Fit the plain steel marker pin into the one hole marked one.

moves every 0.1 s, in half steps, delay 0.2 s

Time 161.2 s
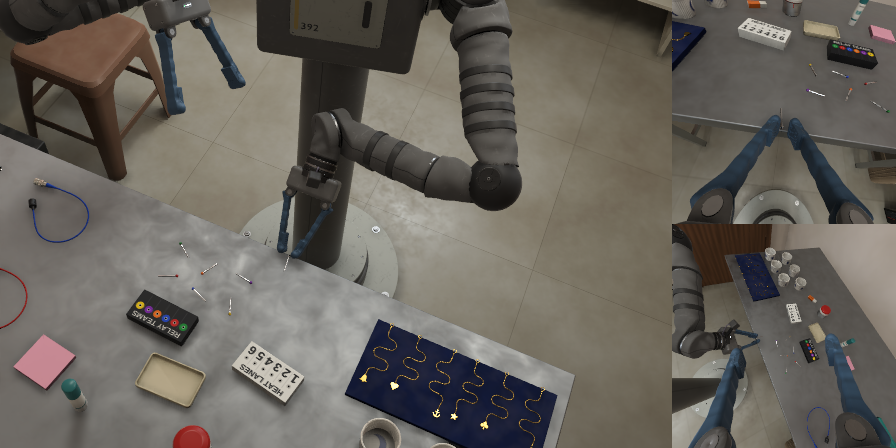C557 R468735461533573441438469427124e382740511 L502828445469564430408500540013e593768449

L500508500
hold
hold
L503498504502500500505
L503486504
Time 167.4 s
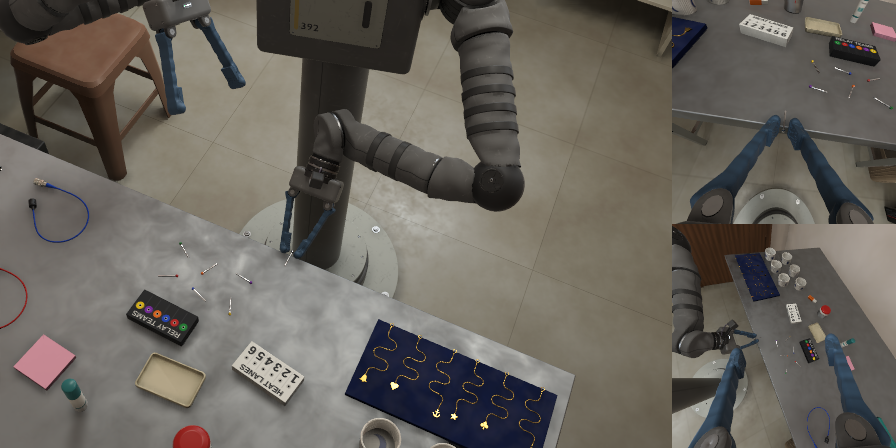C557 R468735461533573441438469427124e382740511 L504830445469564430408500540013e594770450

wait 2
L500504498500500500494
L500504498500500500494
L500504498500500500494
hold
L500502498500500500494
hold
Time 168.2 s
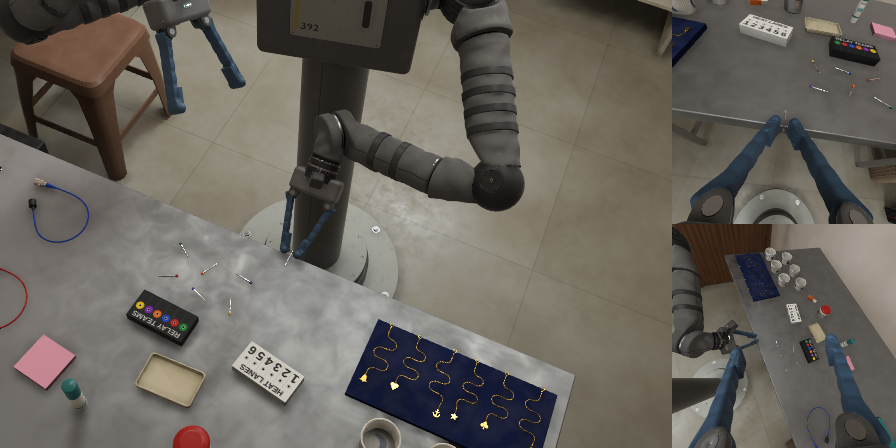C557 R468735461533573441438469427124e382740511 L504830445469564430408500540005e594770450

hold
hold
L500500498
hold
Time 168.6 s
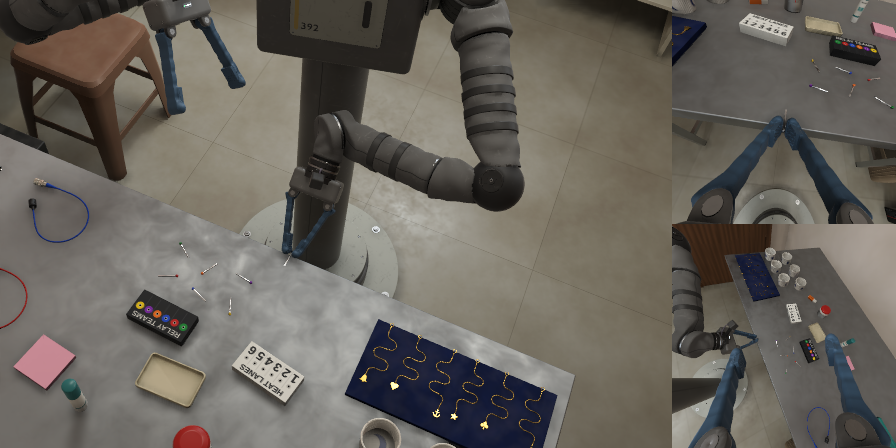C557 R468735461533573441438469427124e382740511 L503830445469564430408499540004e595770450

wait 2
L500496498
L500490500
L499478496
L493466487
L492464481
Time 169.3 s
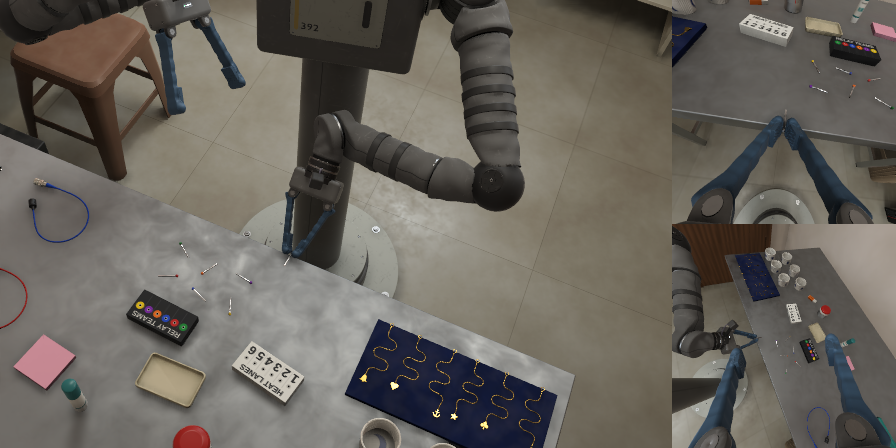C557 R468735461533573441438469427124e382740511 L503829445469564430408500540004e595770450

L492472481
L493484487
hold
hold
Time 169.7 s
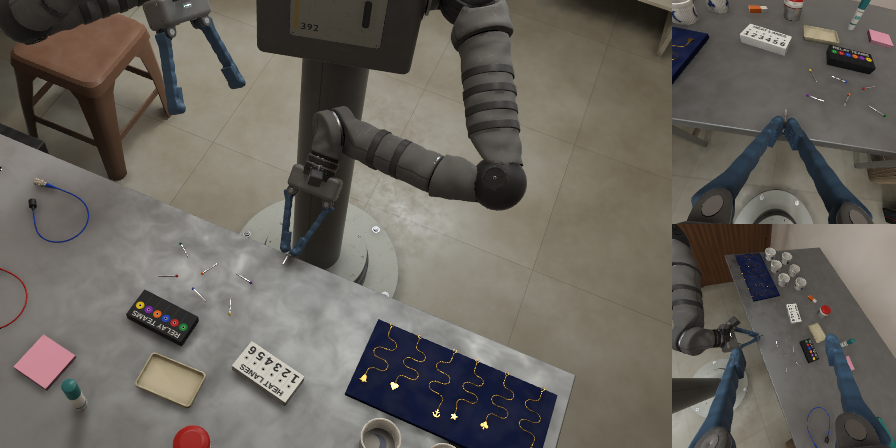C557 R468735461533573441438469427124e382740511 L503824443469564430408500540004e595767449

hold
hold
L502492489504488511500
L502484479511476522500
L503474465518464537500e524506505
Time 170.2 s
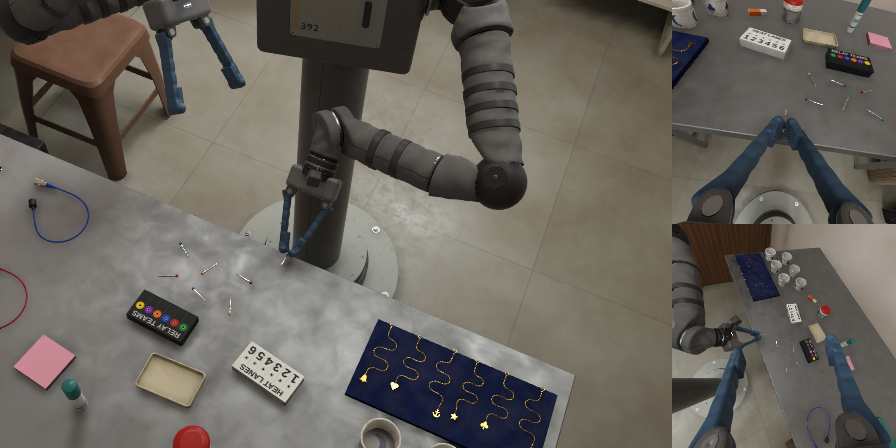C557 R468735461533573441438469427124e382740511 L502823442469564430408500540004e594766449

L503468454524454546500
L502462442528442557500
L502460430532434567500
L504462420536424574500
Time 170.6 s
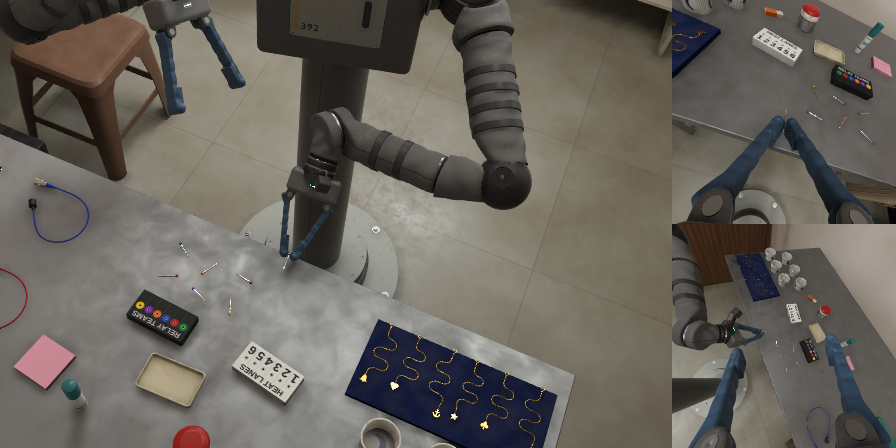C557 R468735461534573441438469427124e382740511 L502819436470565430405478519004e599768450

L504462411537418580500
L505466407538414582500
L505468405538412582500
L505474405536412582500e497530515
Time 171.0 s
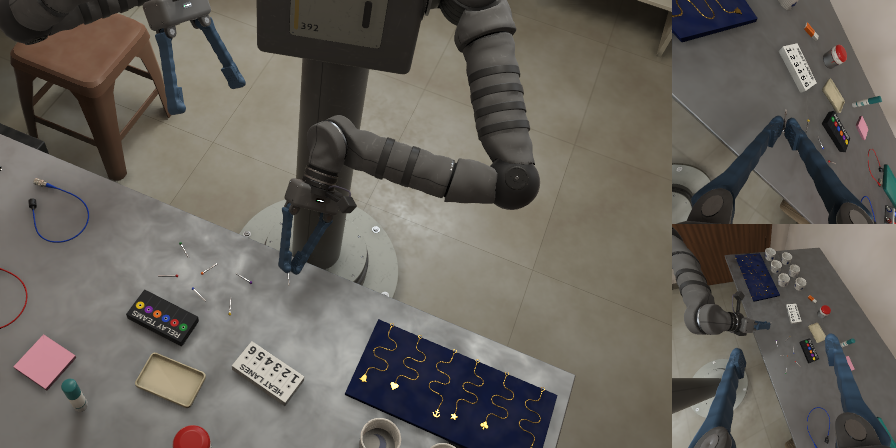C557 R468735461534573441438469427124e382740511 L502814425472568432419446479004e602771452

L504476403535412580500
L504480401535410580500
L504484401535410580500
L504488403533410579500
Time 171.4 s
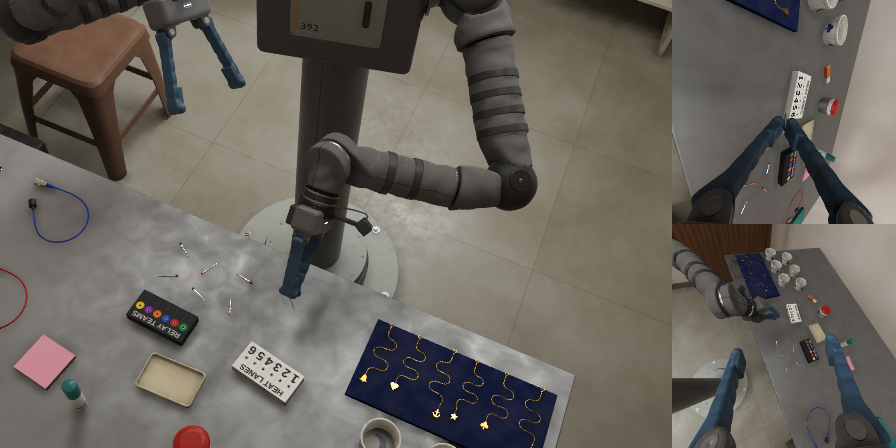C557 R468735461533573441438469427124e382740511 L503809408474570433478429433004e602777455

L505494405532412577500
L504498411529416572500
L503504418528420566500
L503508426524428558500
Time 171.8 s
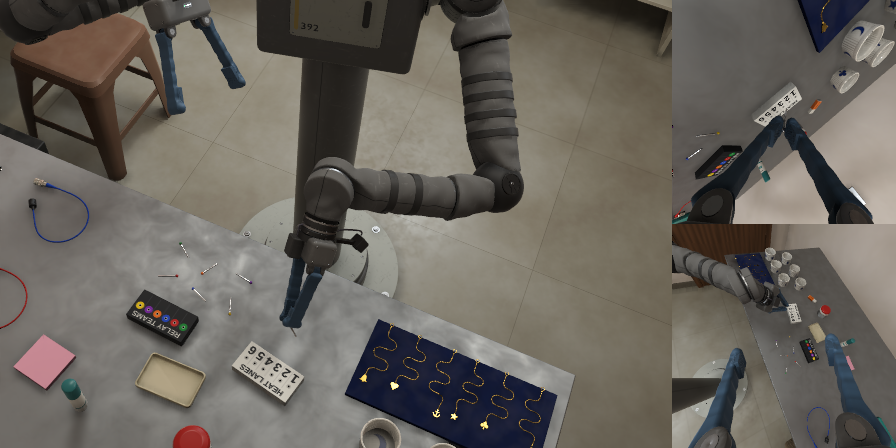C557 R468735461533573441438469427124e382740511 L504807394476572435536444425004e597781457

L503512434521436553500
L503514444516444546500e466512505
L501518455514452540500
L499520465511460532500
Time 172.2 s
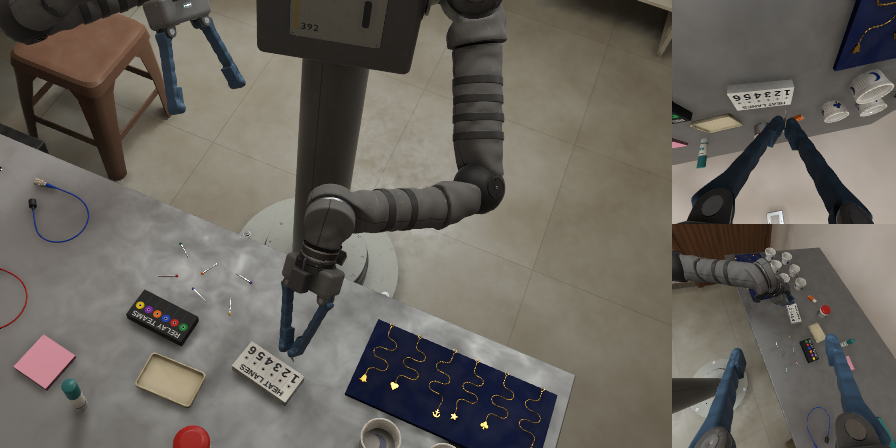C557 R468735461533573441438469427124e382740511 L504808381478574437579475443004e590785458

L499522476510468527500
L501518485506478517500
L501512494
hold
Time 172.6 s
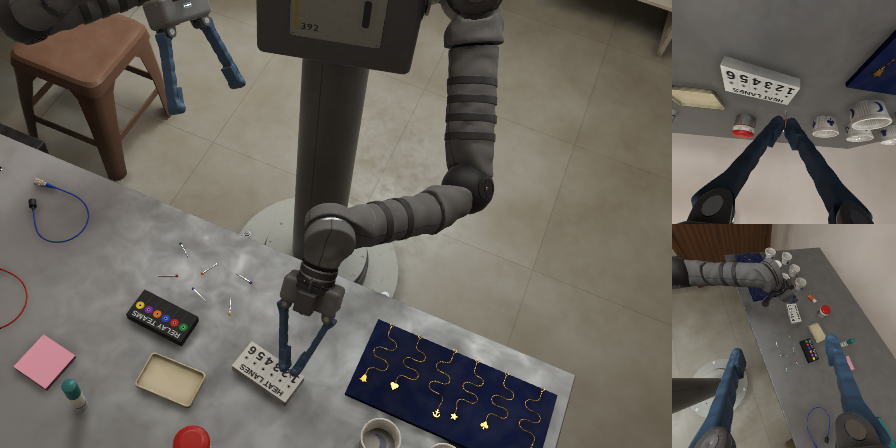C557 R468735461533573441438469427124e382740511 L504812374478575437594498466004e585787460

hold
hold
L500508502
L498514502
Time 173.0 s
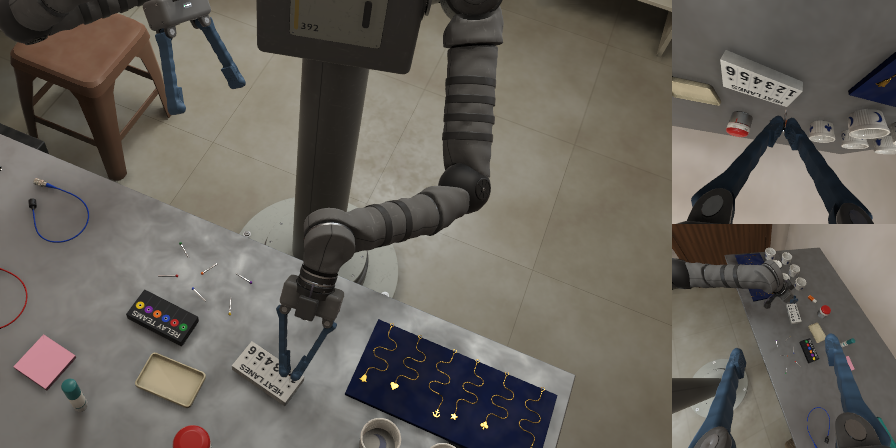C557 R468735461533573441438469427124e382740511 L504813374479574437595501469004e585788460

L498520502
L500522500
L500520500
L500516500
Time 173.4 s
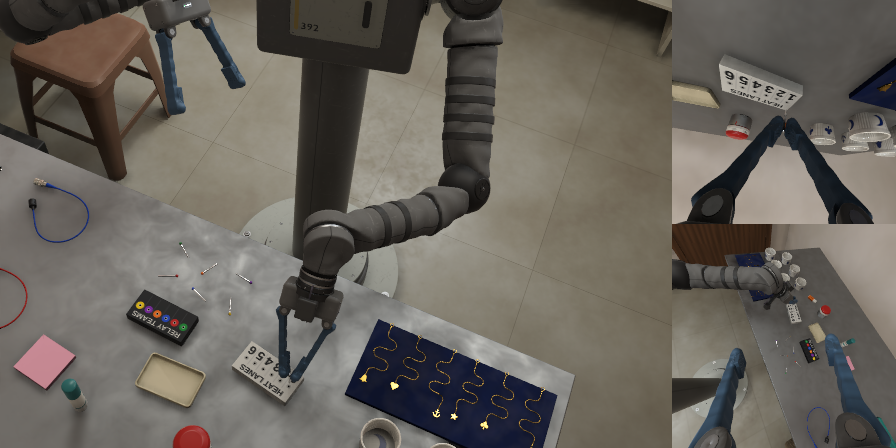C557 R468735461533573441438469427124e382740511 L504815374479575437595501469004e585788461

L500510500
L500506500
L500504500
hold
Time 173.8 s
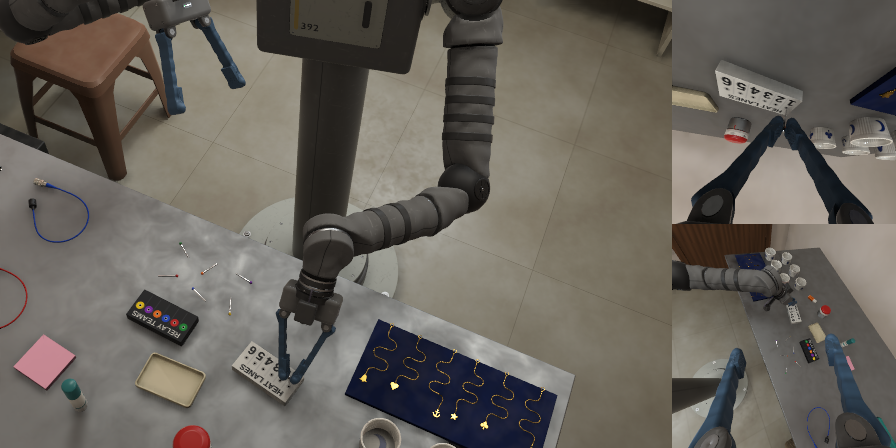C557 R468735461533573441438469427124e382740511 L504817374479574437595501469004e585789461

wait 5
L500502500
hold
L500504500
L500504500
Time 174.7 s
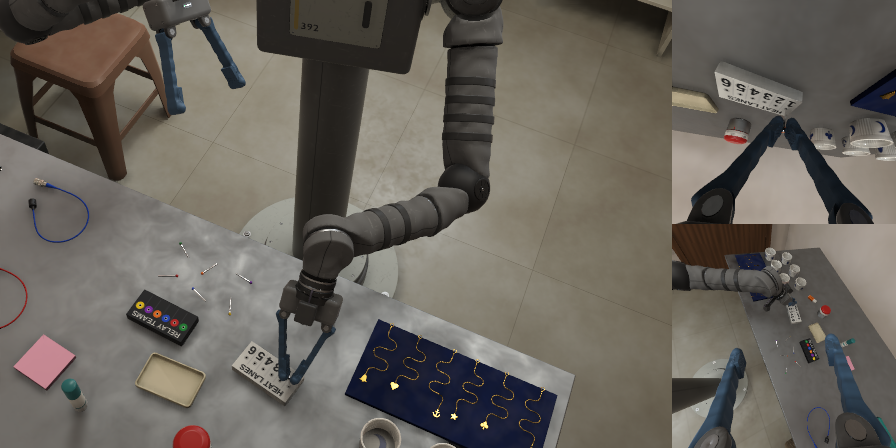C557 R468735461533573441438469427124e382740511 L504818374479574437595501469004e585789461

L500506500
hold
L500506500
hold
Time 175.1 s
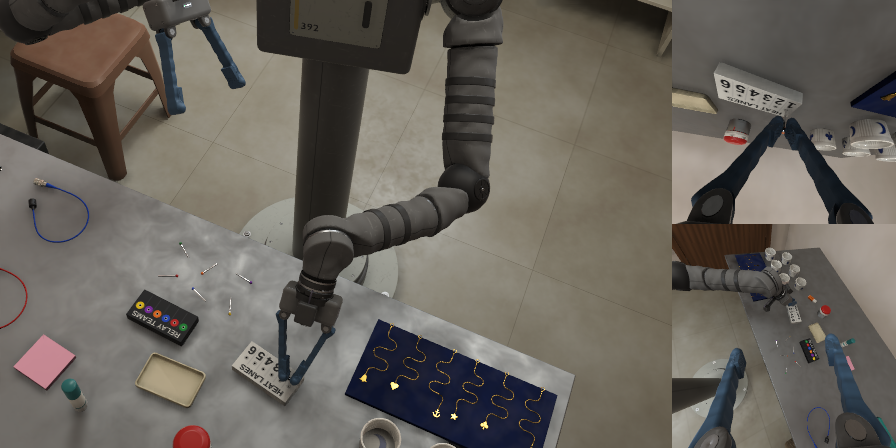C557 R468735461533573441438469427124e382740511 L504818374479574437595501469004e585789462

L500504500
L500504500
L500506500
L500508500
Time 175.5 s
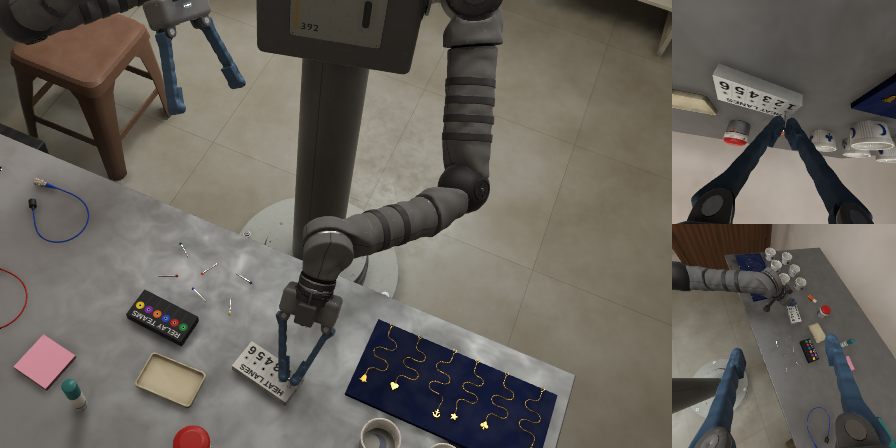C557 R468735461533573441438469427124e382740511 L504819374479575437595501469004e585790462

L500510500
L500510500
L500508500
L500508500
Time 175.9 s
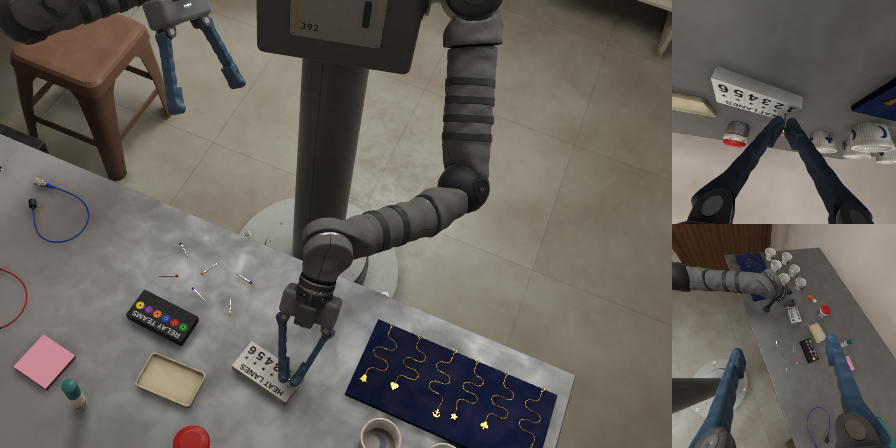C557 R468735461533573441438469427124e382740511 L504820374479575437595501469004e585790462

L500506500
L500506500
L500504500
L500504500
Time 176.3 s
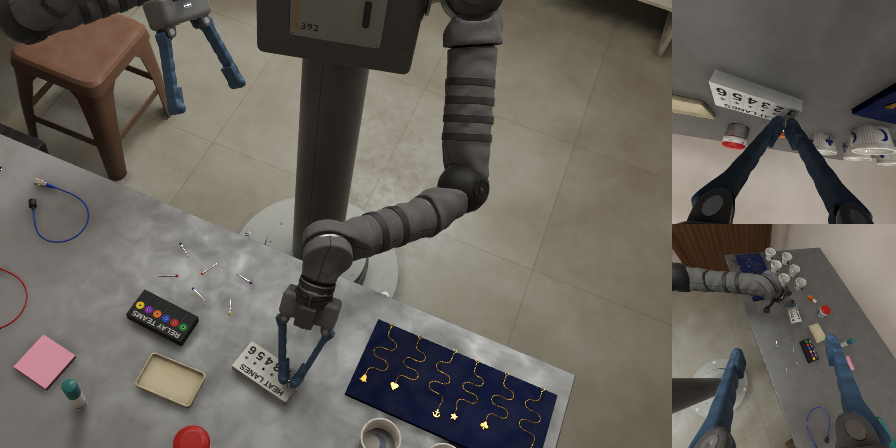C557 R468735461533573441438469427124e382740511 L504822374479575437595501469004e585790462

hold
hold
L500504500502500500524
hold
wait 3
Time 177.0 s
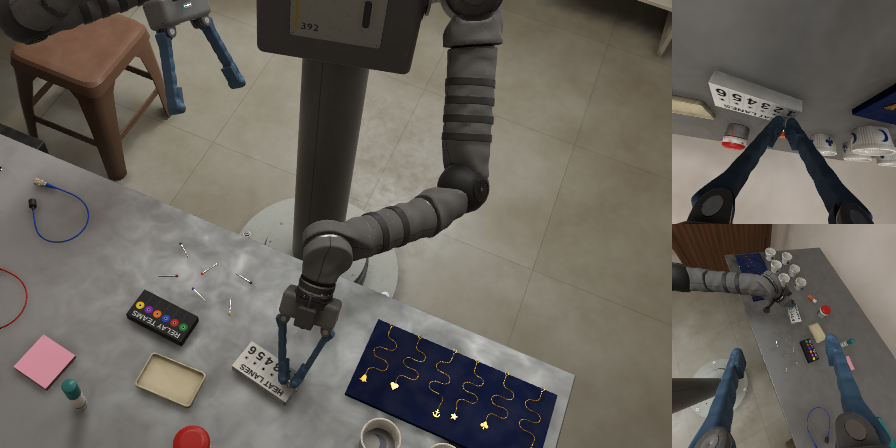C557 R468735461533573441438469427124e382740511 L504822374479575437595501469004e585790462

hold
hold
hold
hold
hold
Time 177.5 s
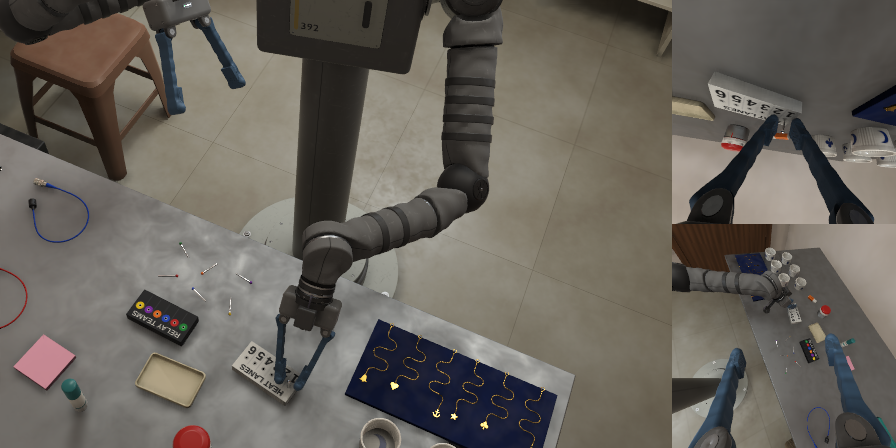C557 R468735461533573441438469427124e382740511 L504822374479575437595501469029e585790462

L500498500
L501492504
L502482508
L505462515
L509442525
L514418536
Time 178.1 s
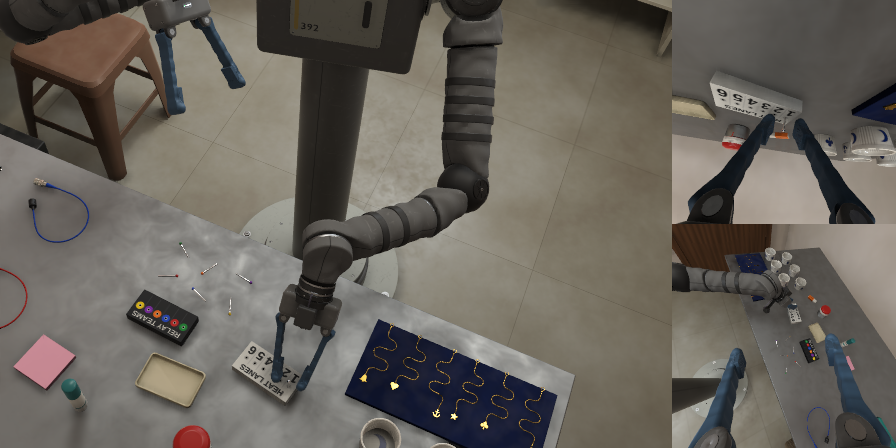C557 R468735461533573441438469427124e382740511 L504821375479575437595501469030e585790462

L515400544
L516394546
L515400544e501486487
L512420536
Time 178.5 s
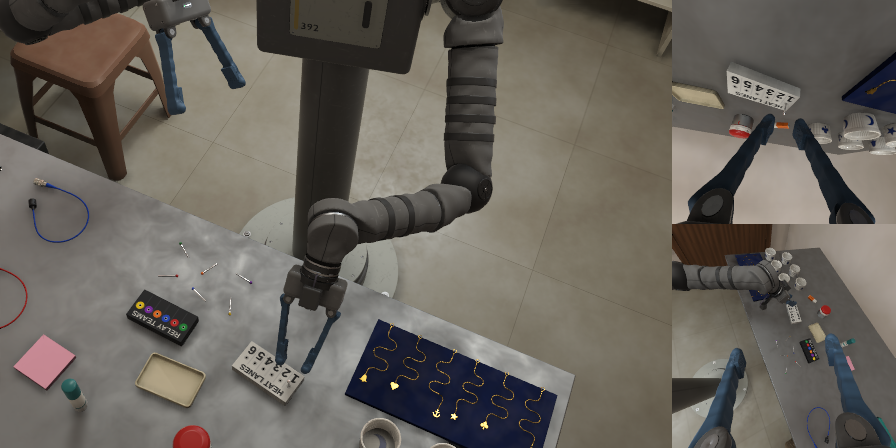C557 R468735461534573441438469427124e382740511 L506810380478575437595501469030e587790462

L509442525
L503466516
L501484506
hold
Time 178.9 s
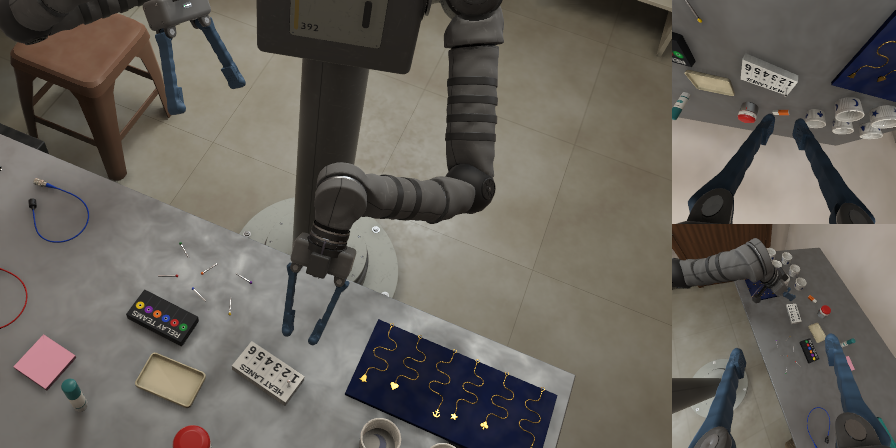C557 R468735461534573441438469427124e382740511 L508796386478575437595501469030e587788461

hold
hold
hold
hold
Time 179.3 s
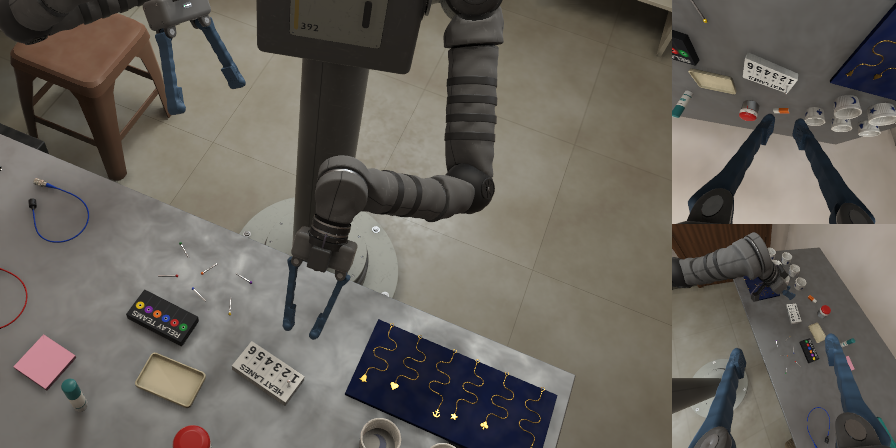C557 R468735461533573441438469427124e382740511 L508794387479575437595501469030e586788460

hold
hold
hold
hold
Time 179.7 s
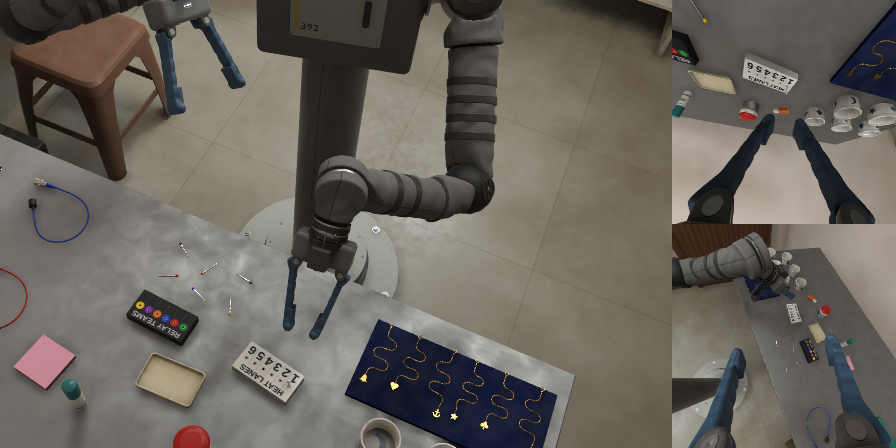C557 R468735461533573441438469427124e382740511 L508794387479575437595501469030e586788460

hold
hold
hold
hold
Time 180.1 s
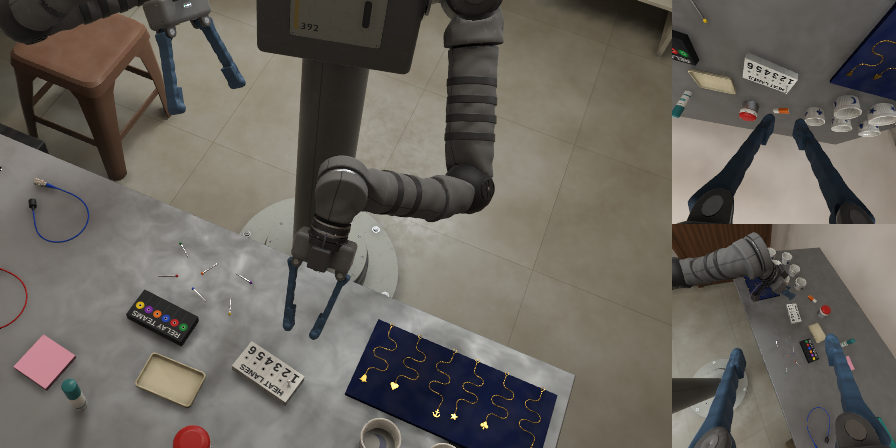C557 R468735461533573441438469427124e382740511 L508794387479575437595501469030e586788460

done
